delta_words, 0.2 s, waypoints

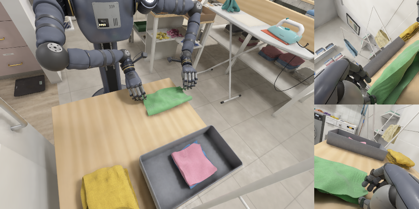R -7 559 503, 41 87 -27, 19 -37 -91, 20, tips 16 32 123, 22 68 126, 4 66 125, -12 66 121, -28 70 109. L 228 550 588, 6 69 -72, 6 72 70, 25, tips 16 -26 124, 21 -68 126, 4 -64 125, -13 -66 122, -28 -70 110. Base. Camera 1389, 9 77 63, 99 -12 0

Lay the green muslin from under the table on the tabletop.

R left 3 away 4 open 19t500487501i498504500m500502500r500504500l500501500 L left 1 away 5 tipaway 0 open 7t499503500i500497500m499494501r500496500l500498500 B501500500
